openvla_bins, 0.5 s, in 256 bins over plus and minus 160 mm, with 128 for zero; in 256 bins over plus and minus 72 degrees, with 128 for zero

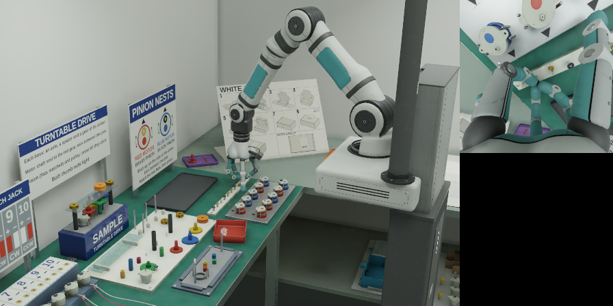R 41 93 2215, 0 94 35, -97 -9 24, 5, tips 0 -10 133, 102 -33 138, 7 8 133, -7 8 133, -106 -35 135. Camera 885, 0 -94 -35

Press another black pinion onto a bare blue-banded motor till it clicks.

169 108 110 128 117 124 0 128 128 128 128 128 128 128 128 128 128 129 129 128 128 128
